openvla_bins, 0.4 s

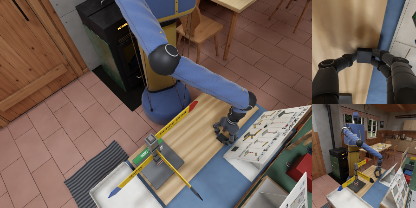R 396 196 1166, -3 61 79, 67 60 -44, 37, tips 0 -29 176, 15 30 177, -15 30 178. Base. Camera 1922, -10 -52 -85

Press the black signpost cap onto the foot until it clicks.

125 115 107 128 128 128 37 128 128 128 128 127 128 128 127 128 128 128 128
